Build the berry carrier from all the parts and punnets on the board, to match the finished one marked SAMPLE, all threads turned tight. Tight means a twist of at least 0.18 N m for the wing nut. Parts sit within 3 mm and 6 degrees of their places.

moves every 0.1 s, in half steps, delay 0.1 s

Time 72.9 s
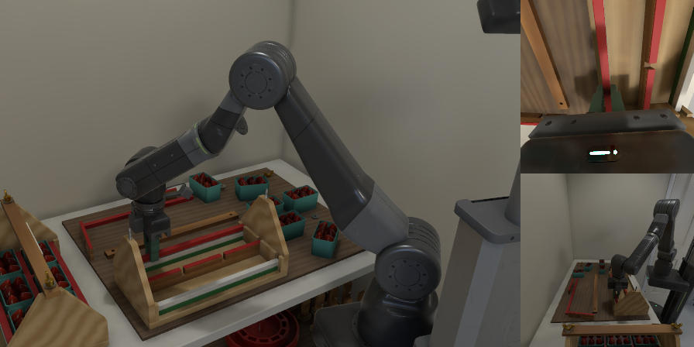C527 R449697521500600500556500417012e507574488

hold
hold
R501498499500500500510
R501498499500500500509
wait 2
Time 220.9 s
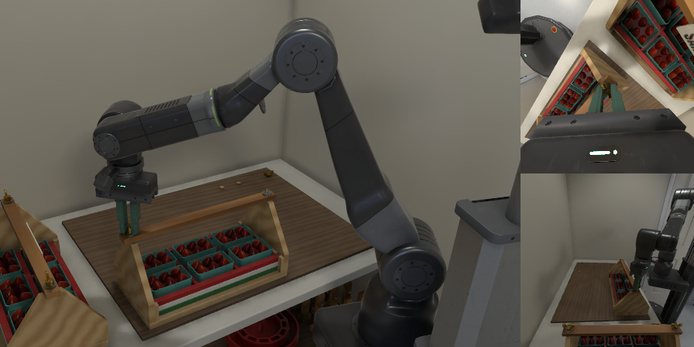C527 R443662494500600500404500527013e522560472

R500500500500602500500
R500500500500600500500
R500500500500600500500
R500500500500600500500
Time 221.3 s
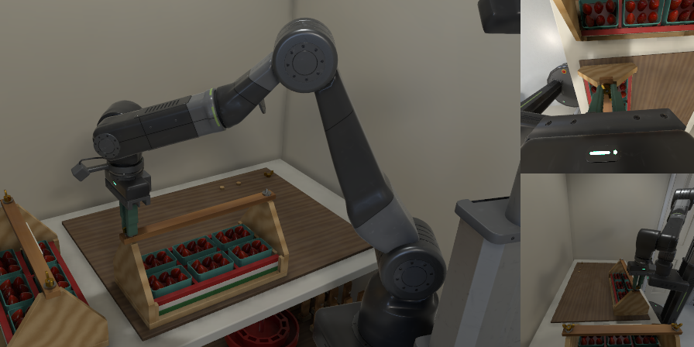C527 R443662494500600500451500587013e522560472

R500500500500600500500
R499500501500602500500
R499500501501602501500
R500500503501600501500
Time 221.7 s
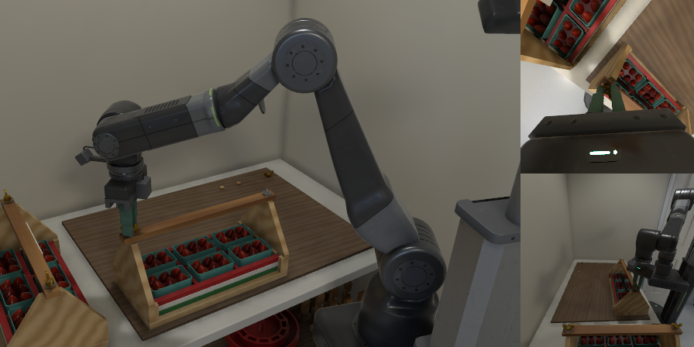C527 R443662494500600500525500597013e522560472

R500500503501602501500
R500500503501596501500
R500500503501560501500
R501500501501524501500
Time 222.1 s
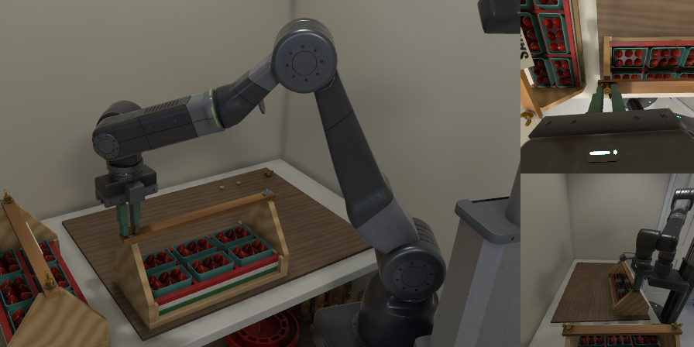C527 R443662494500600500581500559013e522560472

hold
hold
R501500501501504501511
hold
hold
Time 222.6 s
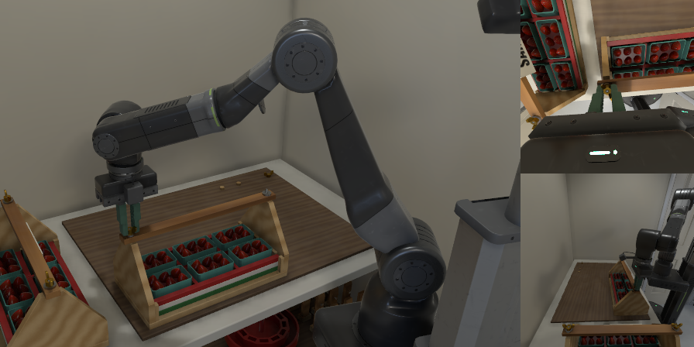C527 R443662494500600500583500555013e522560472

hold
hold
hold
R503476503
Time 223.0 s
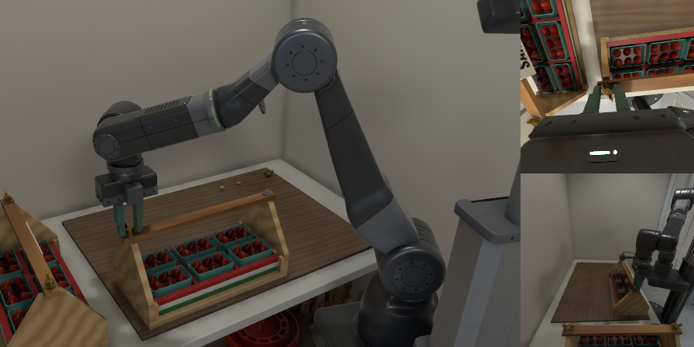C527 R443662494500600501584500554024e522560472

R504456507500502500500
R514462525499508501500
R526484547500514500500
R536498570500520500500
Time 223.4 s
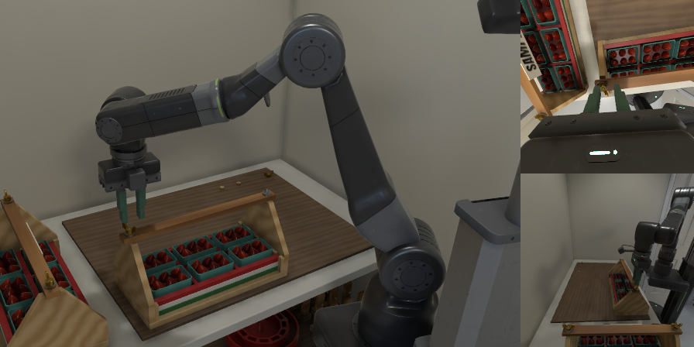C527 R445655498500600500586500550024e525559472

R542506588500524500500
R549510599500526500500
R550514597500526500500
R550516597500526500500
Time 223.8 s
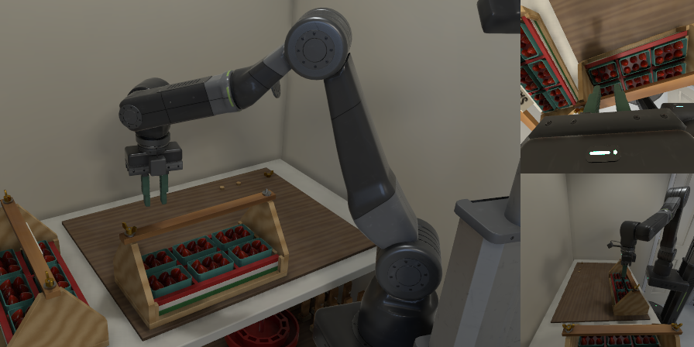C527 R454657518500600500594500534024e529557480

R550518597500526500500
R550520597501526499500
R549520596501526499500
R549518596500526500500
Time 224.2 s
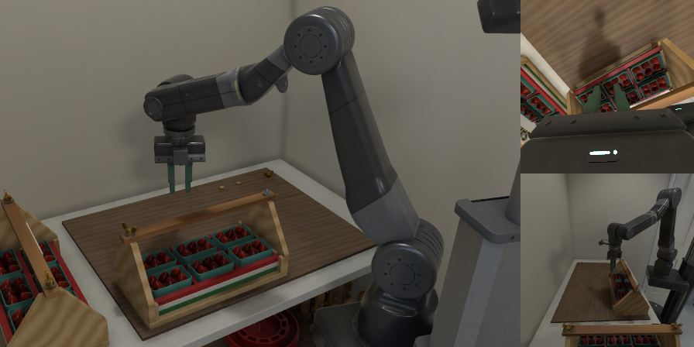C527 R465662539500600500599500514024e530558489

R549520596501528501500
R549522596503528500500
R549520596501526499500
R551522595500526500500
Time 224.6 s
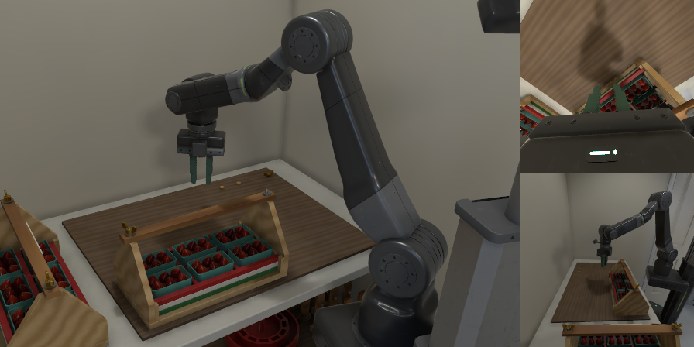C527 R475667561500600500600500493024e530562500

R551522595500526500500
R549522593503526500500
R548524594503526500500
R549524593500526500500
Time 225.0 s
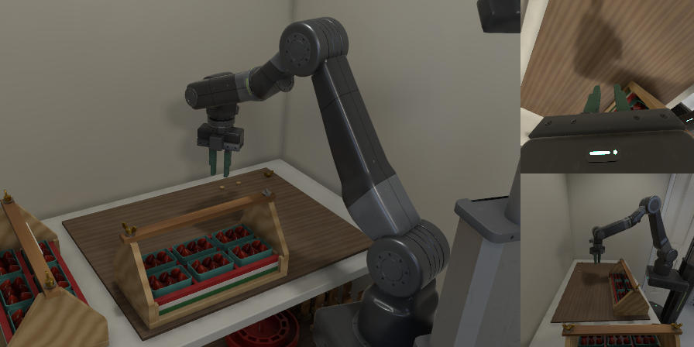C527 R486672583500600500596500473024e531567513

R551524595500526500500
R549524596503526500500
R548526594503528500500
R549526593500528500500
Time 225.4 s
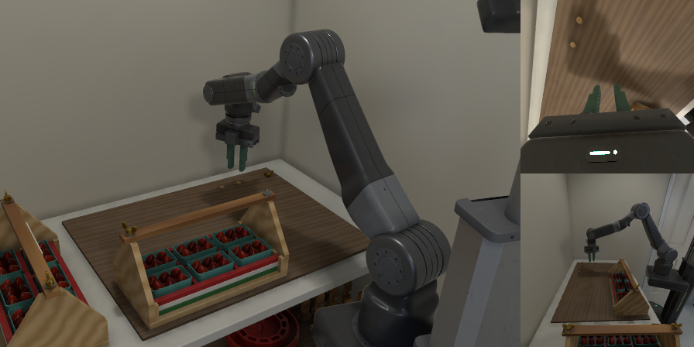C527 R496678604500600500589500454024e532576528

R549528593500526500500
R548528594501526501500
R546530593503526500500
R548530592501526499500
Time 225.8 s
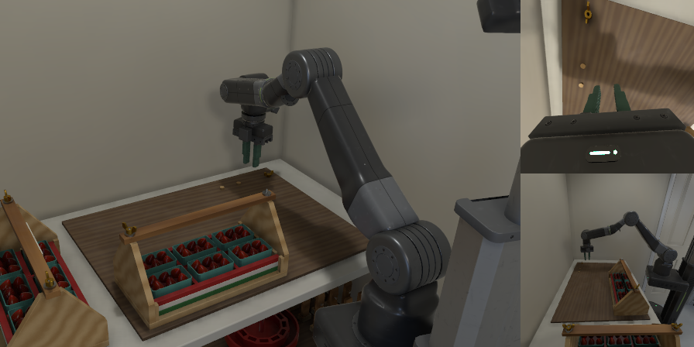C527 R507684626499600500577500436024e534588542

R548532592500526500500
R547536590501526501500
R543538586503526500500
R532534565501520499500
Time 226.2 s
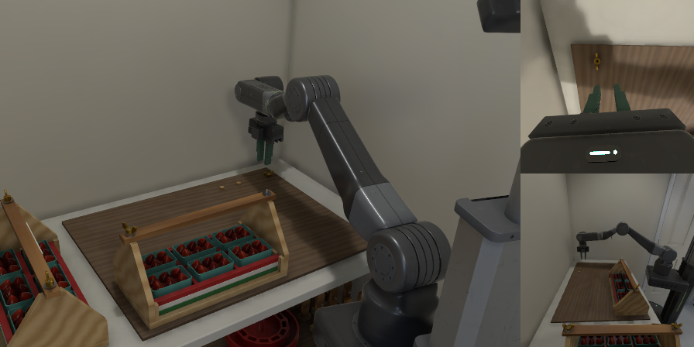C527 R517692646500600500563500422024e538608557

R521530541500514500500
R510516518
hold
hold
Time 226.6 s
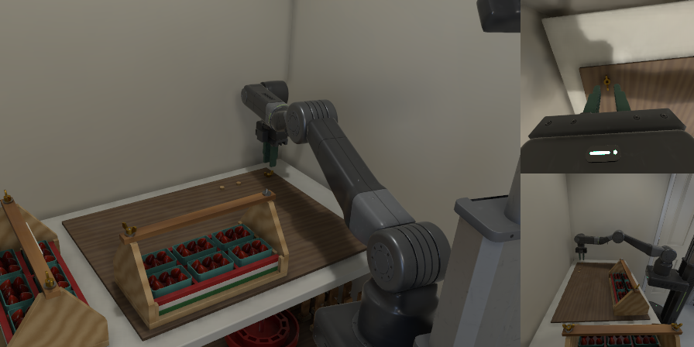C527 R521698654500600499556500417024e539625564

hold
hold
R501500499
hold
hold
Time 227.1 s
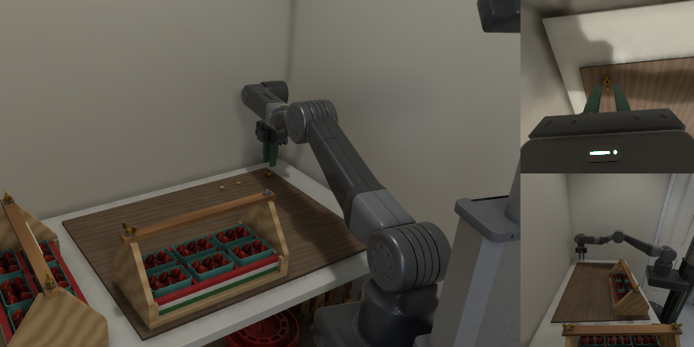C527 R521698654500600500556500417024e539625564

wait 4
R500496494
hold
hold
hold
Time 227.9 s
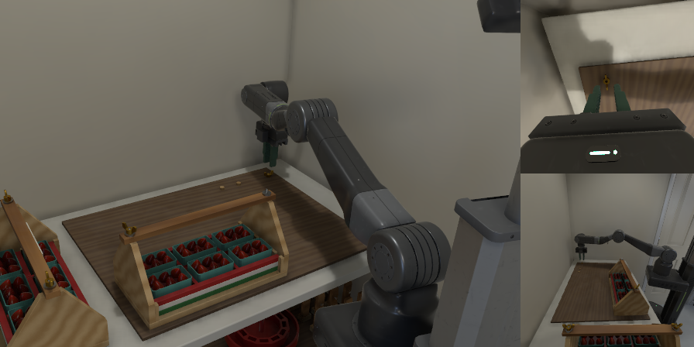C527 R520697654500600500556500417024e539624564

hold
R500498497
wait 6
R503518500500502500500
R503536500
R503540500
R501530499
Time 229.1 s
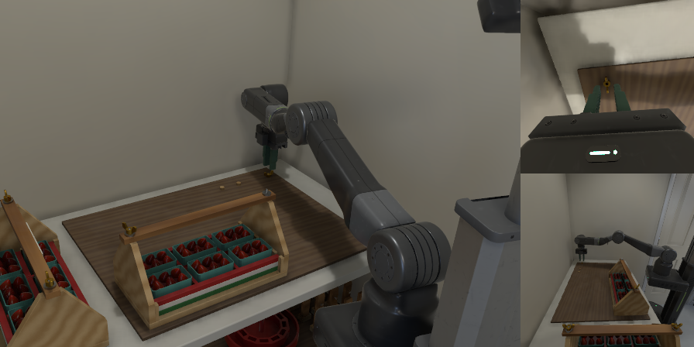C527 R521702654500600500555500417024e539626565

R500524497
R500522497
R500514497
hold
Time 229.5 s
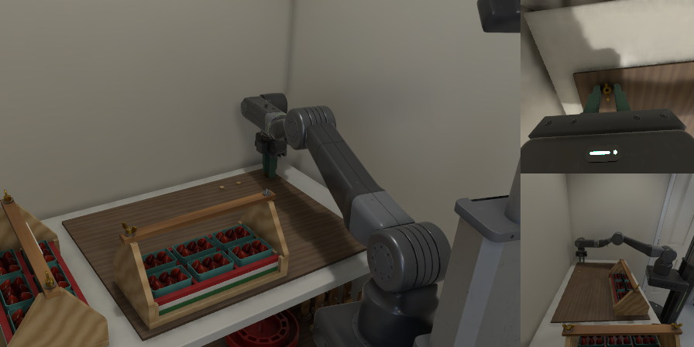C527 R521708654500600500555500417024e539629565

hold
R501498499501500501483
hold
hold
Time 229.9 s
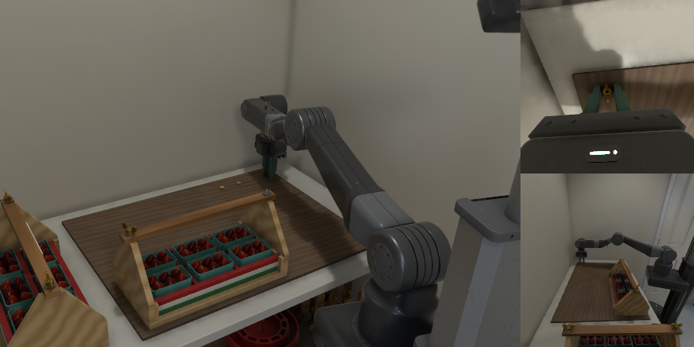C527 R520709654500600500555500417024e539629565

hold
hold
hold
R502474496
R500450492
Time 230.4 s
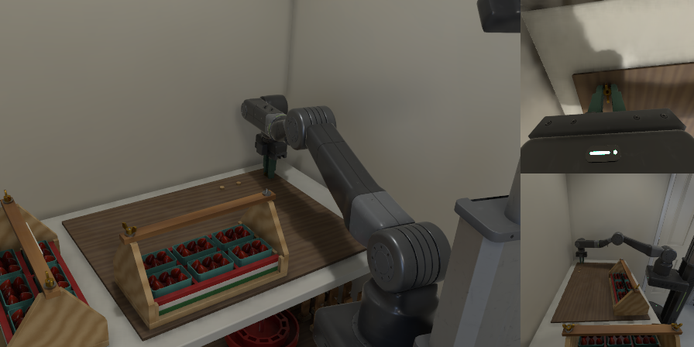C527 R521708654499600500555500417014e539629565

R498446474500498500500
R498454450500496500500
R497452425500494500500
R495446408499494499500
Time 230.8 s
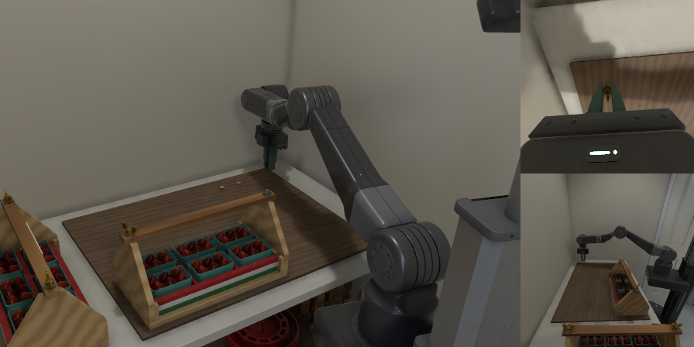C527 R520698647499600500557501418014e540615561

R495446399499494499500
R495450399500494500500
R495452399500492500500
R494452398497492500500
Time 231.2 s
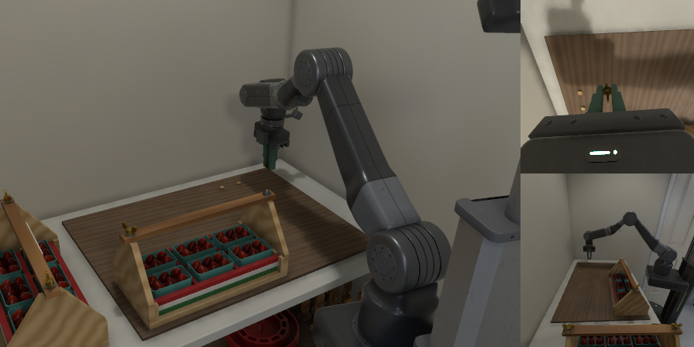C527 R519686625499600501561501421014e541589546

R494452398497494500500
R495454399500494500500
R495454399500492500500
R495454396497492500500
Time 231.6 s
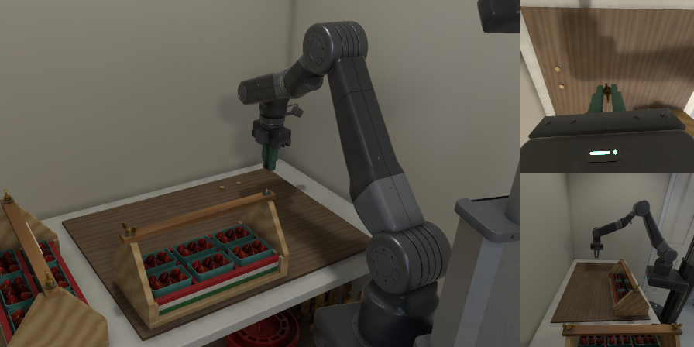C527 R518676603499600501565501424014e543571529

R494456398497494500500
R494456398500494500500
R495458396500492500500
R494458395497492500500
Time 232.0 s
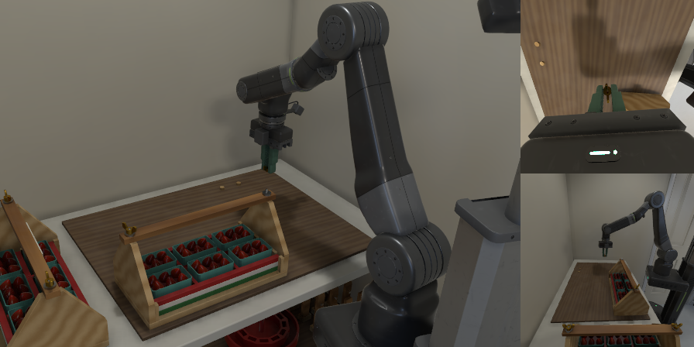C527 R516667580499600501569501428014e548559511

R494460395497494500500
R494464395500494500500
R494468395500494500500
R494474401499494501500
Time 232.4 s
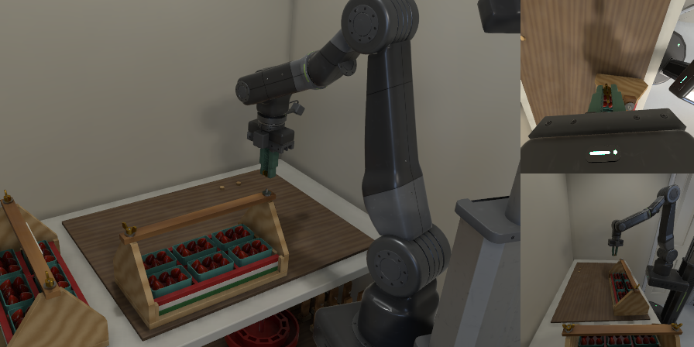C527 R515659557500600501573501432014e555550493

R497492425497494500500
R498508453497496500500
R497510479
hold
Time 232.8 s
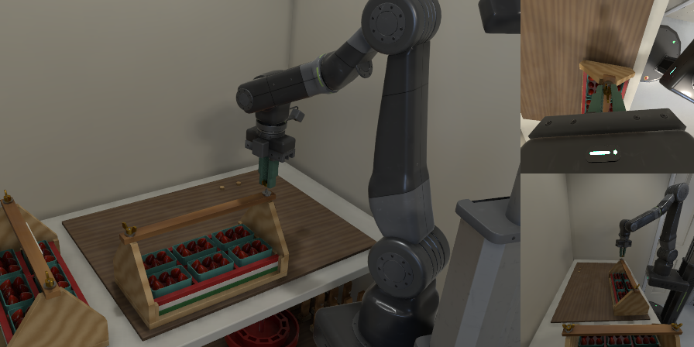C527 R514658542500600500575500434014e561547482

hold
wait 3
R501500501
hold
hold
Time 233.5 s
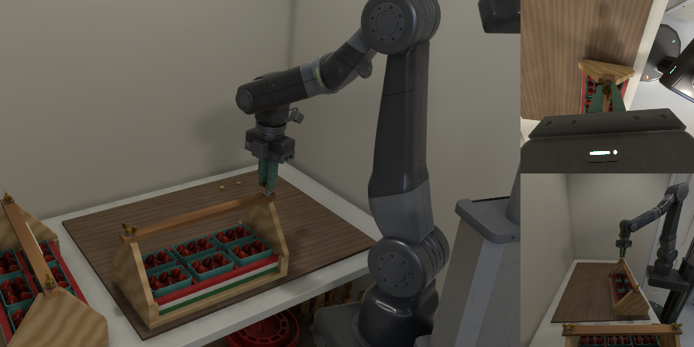C527 R514658542499600500575500434014e561547482

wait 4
R501508499
R503516500
R503512500
hold
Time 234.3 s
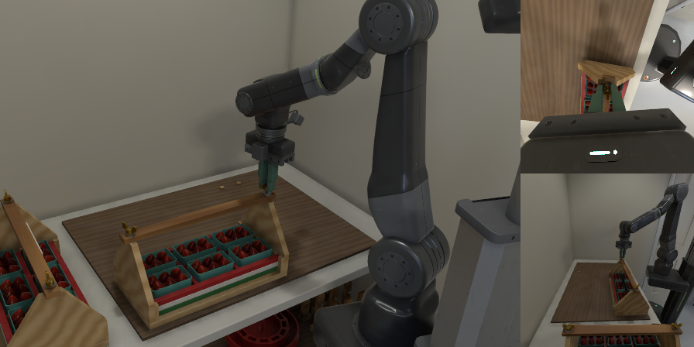C527 R514660542500600500575500434014e560547483

hold
hold
R500502500
R500504500501506501500
R501504499500544500500
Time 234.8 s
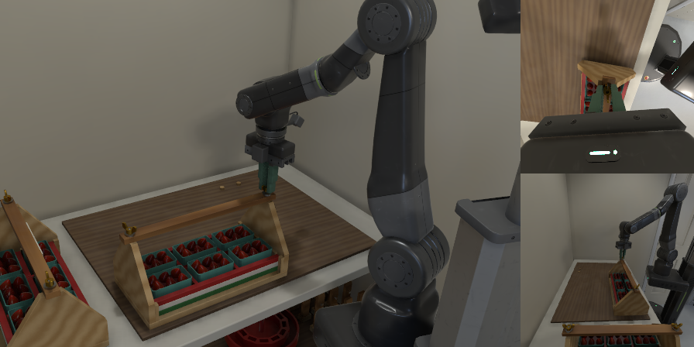C527 R514661542499600500575500434014e560547483

R501502499500586500500
R500502500500604500500
R500502500500600500522
R500502500500562500500
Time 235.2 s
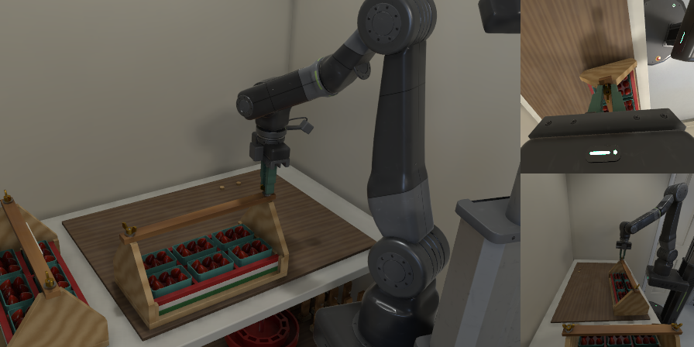C527 R514661542499600500531500405014e560547483

R500502500500522500500
hold
hold
hold
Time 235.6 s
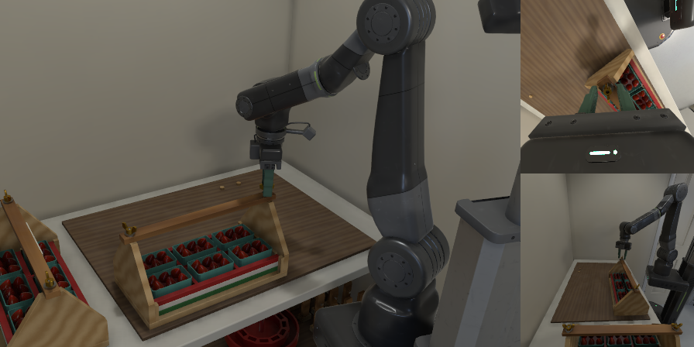C527 R514661542500600500504500400036e559547483

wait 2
R500490492
R504480483500498500500
R525484483500484500500
R545496487500472500500
R536500481500466500500
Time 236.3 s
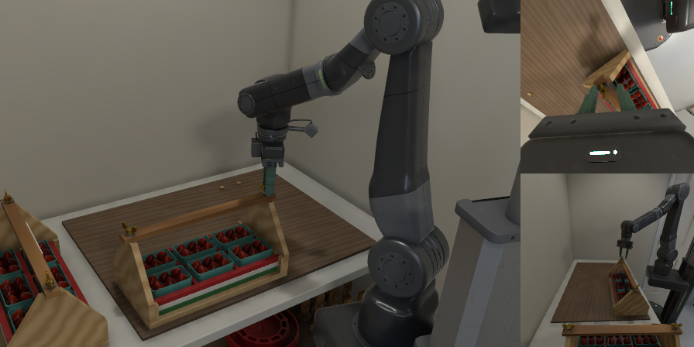C527 R516659540500600500509500400036e563546480

R516500470500464500500
R490500466500466500500
R470500470500466500500
R461500487499464499500
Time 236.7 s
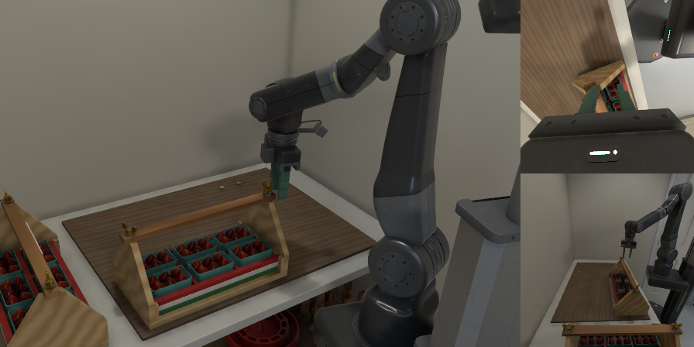C527 R519659535499600501535501406036e567545477

R462500505500464500500
R477500526500466500500
R498498540500466500500
R519498548499464501500
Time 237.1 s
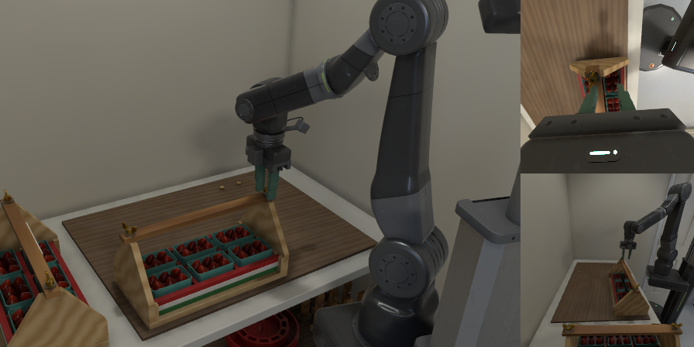C527 R513659535500600500559500419035e563546479

R537500544500464503500
R547500528501466501500
R546500507501466499500
R533500486501466499500
